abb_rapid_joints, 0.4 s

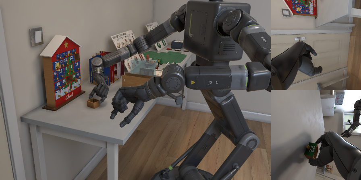R joints 44 36 -56 55 118 -66 -156, 524 -194 32, 55 45 -70, -63 77 0, 37, tips 15 11 125, 15 82 126, 6 44 74, -10 40 66, -22 39 60. L joints 28 72 -38 102 80 -30 -68, 518 375 200, 66 23 -71, -34 94 -1, 28, tips 15 -17 124, 15 -76 125, 6 -44 74, -10 -40 66, -22 -39 59. Torso joints 375. Base. Camera 672 1113 587, -25 -90 -35, -96 26 3
T_ROB_R: MoveAbsJ [43.8,35.9,-55.9,54.8,117.9,-66.2,-155.6], vmax, fine, tool0;
T_ROB_R: g_MoveTo 36.7;
T_ROB_R: Set_thumb [14.8,11.0,124.6];
T_ROB_R: Set_index [14.8,81.7,125.6];
T_ROB_R: Set_middle [5.9,43.7,74.1];
T_ROB_R: Set_ring [-10.2,40.2,66.4];
T_ROB_R: Set_little [-21.5,39.2,59.7];
T_ROB_L: MoveAbsJ [28.0,71.6,-38.1,102.0,79.7,-29.6,-67.5], vmax, fine, tool0;
T_ROB_L: g_MoveTo 27.5;
T_ROB_L: Set_thumb [14.8,-17.2,124.4];
T_ROB_L: Set_index [15.1,-75.9,125.0];
T_ROB_L: Set_middle [6.4,-43.5,74.3];
T_ROB_L: Set_ring [-9.9,-40.5,66.0];
T_ROB_L: Set_little [-21.5,-39.1,59.1];
Set_torso [374.9];
Set_base [0.0,0.0,0.0];

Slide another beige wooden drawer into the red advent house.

T_ROB_R: MoveAbsJ [43.6,35.8,-55.8,54.6,117.9,-66.1,-155.5], vmax, fine, tool0;
T_ROB_R: g_MoveTo 17.3;
T_ROB_R: Set_thumb [15.5,22.0,123.6];
T_ROB_R: Set_index [15.8,67.8,124.7];
T_ROB_R: Set_middle [5.7,43.2,73.9];
T_ROB_R: Set_ring [-10.4,40.6,65.7];
T_ROB_R: Set_little [-20.7,39.2,59.2];
T_ROB_L: g_MoveTo 27.7;
T_ROB_L: Set_thumb [15.2,-16.4,124.4];
T_ROB_L: Set_index [14.7,-75.9,125.5];
T_ROB_L: Set_middle [6.4,-43.5,74.5];
T_ROB_L: Set_ring [-9.9,-40.4,65.8];
T_ROB_L: Set_little [-21.4,-39.2,58.8];
